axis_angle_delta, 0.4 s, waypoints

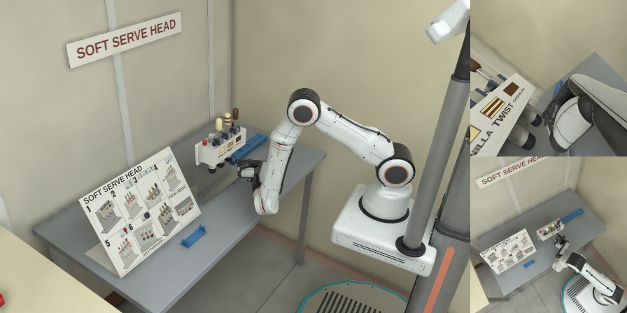R 673 -54 127, 97 -21 -9, -21 -98 1, 0, tips 30 63 114, 25 67 177, 9 62 106, -14 57 94, -31 55 85. Base. Camera -67 1296 1128, 41 -74 -53, -87 -50 1

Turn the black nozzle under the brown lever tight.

position: 0.0 0.3 -0.1; rotation: 0.00 -0.03 -1.00 3.4; thumb: 0.0 0.1 0.0; index: 0.0 0.1 0.0; middle: 0.0 0.0 -0.1; ring: 0.0 0.0 0.0; little: -0.1 0.0 0.1
base: 0.0 0.0 0.0
